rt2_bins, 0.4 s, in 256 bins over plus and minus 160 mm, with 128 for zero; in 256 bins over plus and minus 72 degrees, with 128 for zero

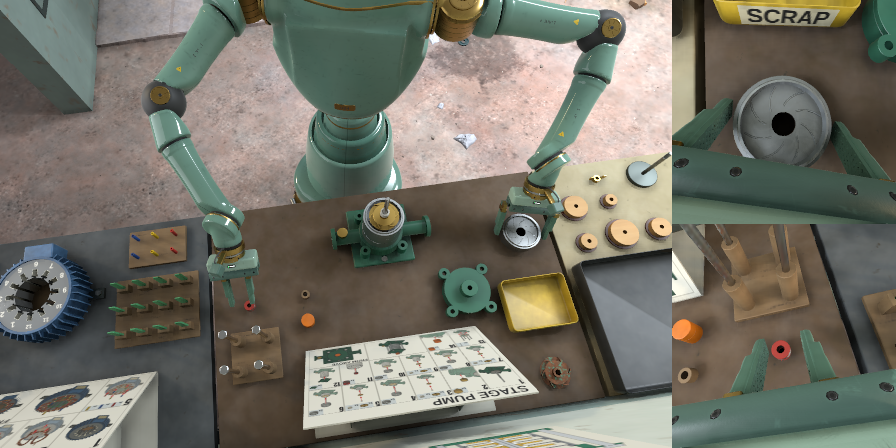R 721 -181 57, 68 18 -71, 27 -96 1, 38. L 447 501 24, 54 1 -84, 2 -100 0, 110. Base. Camera 885 92 1078, -35 -7 -93, -13 99 -2

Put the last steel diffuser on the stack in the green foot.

0 128 128 128 128 128 128 168 127 128 126 128 128 128 0 128 128 128
